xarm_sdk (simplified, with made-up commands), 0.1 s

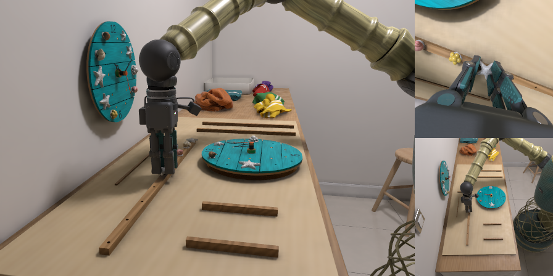R 830 -8 50, 0 0 -100, 16 99 0, 26. Base. Camera 775 708 317, -6 -96 -28, -100 6 -1
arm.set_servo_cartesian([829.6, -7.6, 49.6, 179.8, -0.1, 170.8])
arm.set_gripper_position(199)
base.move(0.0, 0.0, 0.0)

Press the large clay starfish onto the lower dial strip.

arm.set_servo_cartesian([811.7, -8.4, 83.4, 180.1, -0.1, 169.6])
arm.set_gripper_position(136)
